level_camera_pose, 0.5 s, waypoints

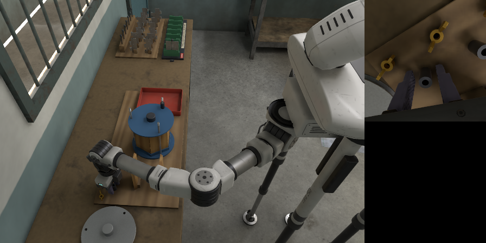R -260 981 565, 1 100 -1, 34 0 94, 34. Camera 1829, 1 73 68, 100 -1 0
R435745391501600499534500594034

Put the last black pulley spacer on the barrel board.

R439708398500600500546500589034
